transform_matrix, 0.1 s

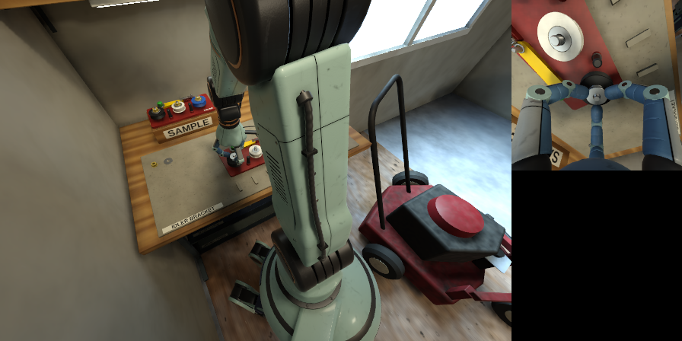R 274 -224 60, 0 0 -100, 10 100 0, 26, tips 0 -21 132, 18 11 132, -18 11 131. Base. Camera 10 144 574, 27 -54 -80, -90 -44 0
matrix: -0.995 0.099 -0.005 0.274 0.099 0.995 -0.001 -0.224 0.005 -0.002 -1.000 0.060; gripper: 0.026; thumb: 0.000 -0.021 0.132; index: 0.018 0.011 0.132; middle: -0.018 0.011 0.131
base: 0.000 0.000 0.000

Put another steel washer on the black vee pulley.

matrix: -0.995 0.099 -0.004 0.274 0.099 0.995 -0.001 -0.224 0.004 -0.002 -1.000 0.054; gripper: 0.011; thumb: 0.000 -0.016 0.130; index: 0.012 0.007 0.128; middle: -0.012 0.008 0.128
